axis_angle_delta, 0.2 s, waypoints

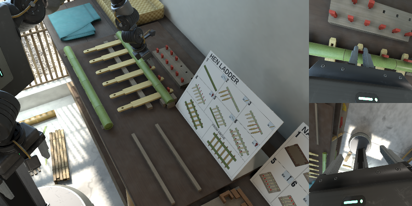R 373 -100 423, 0 0 -100, 0 -100 0, 110. L 234 746 71, 24 35 -91, 83 -56 0, 15. Base. Camera 818 -300 1092, -32 59 -74, 88 48 0

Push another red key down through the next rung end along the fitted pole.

left position: 0.0 0.0 -1.3; rotation: 0.86 -0.47 -0.17 0.1; gripper: 0.0
